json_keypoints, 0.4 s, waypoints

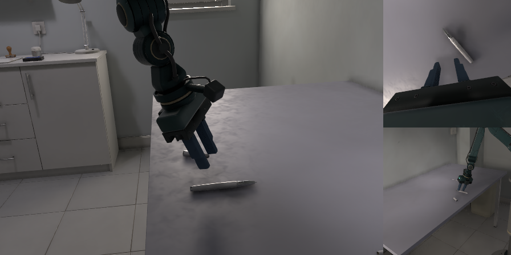R 412 -172 51, 32 -20 -93, -93 -26 -26, 34. Camera -33 -518 311, 72 61 -34, 63 -77 -5
{"arm": {"points": [374.0, -147.5, 161.7, 437.4, -165.1, 57.8, 387.3, -179.0, 43.5]}}

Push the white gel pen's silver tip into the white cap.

{"arm": {"points": [334.8, -143.9, 144.5, 411.2, -183.4, 56.5, 369.9, -217.8, 52.6]}}
